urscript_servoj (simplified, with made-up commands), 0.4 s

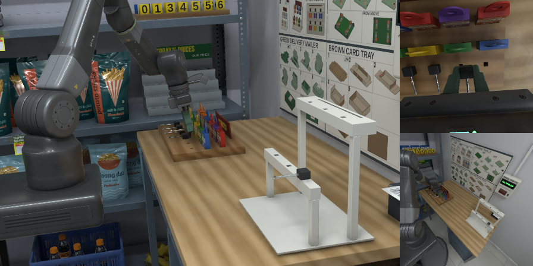R joints -48 44 92 -12 38 58, 473 321 87, 17 0 -98, -1 -100 0, 23. Torso joints 525. Base. Camera 200 -1248 504, 19 95 -27, 98 -21 -6
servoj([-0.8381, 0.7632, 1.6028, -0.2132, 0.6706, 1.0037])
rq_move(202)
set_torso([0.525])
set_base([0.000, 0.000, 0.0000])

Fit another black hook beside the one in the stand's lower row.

servoj([-0.6790, 0.6297, 1.6969, -0.1773, 0.6885, 0.8139])
rq_move(255)
